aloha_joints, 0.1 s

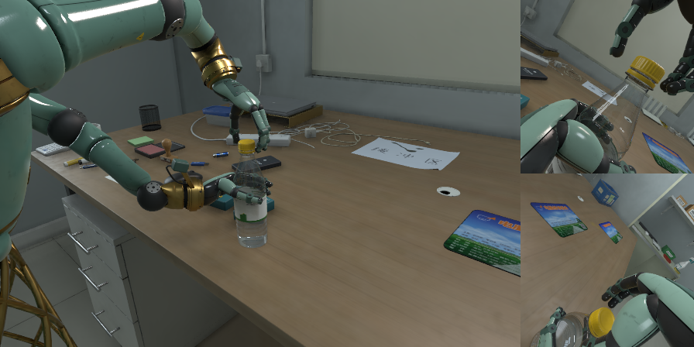R joints 105 -11 48 43 -71 -100 136, 465 -93 214, -1 0 -100, -3 -100 0, 53, tips 12 7 104, 20 72 105, 5 72 106. L joints 51 1 73 64 -45 51 25, 471 -116 115, 42 -89 -18, -90 -43 0, 42, tips 14 -6 106, 18 -67 106, 6 -55 107. Torso joints 709. Camera 33 -553 421, 65 65 -40, 69 -72 -4
[0.897, 0.023, 1.280, 1.118, -0.791, 0.896, 0.431, 0.52, 0.014, -0.006, 0.106, 0.018, -0.067, 0.106, 0.006, -0.055, 0.107, 1.828, -0.200, 0.833, 0.756, -1.246, -1.738, 2.367, 0.66, 0.012, 0.007, 0.104, 0.020, 0.072, 0.105, 0.005, 0.072, 0.106, 0.709]

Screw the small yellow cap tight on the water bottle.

[0.900, 0.024, 1.281, 1.122, -0.786, 0.896, 0.428, 0.34, 0.011, -0.034, 0.104, 0.017, -0.057, 0.106, 0.005, -0.036, 0.099, 1.827, -0.201, 0.833, 0.753, -1.246, -1.739, 2.365, 0.65, 0.012, 0.007, 0.104, 0.020, 0.072, 0.106, 0.005, 0.072, 0.105, 0.709]
